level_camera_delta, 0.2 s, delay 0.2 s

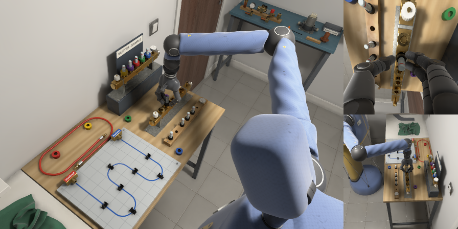R 69 985 964, 1 100 0, -86 0 50, 23, tips 0 -25 176, 15 21 178, -15 21 178. Camera 1118, 7 75 66, 100 -9 0

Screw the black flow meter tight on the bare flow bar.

R500499501499412499503t500499501i500502500m500503500
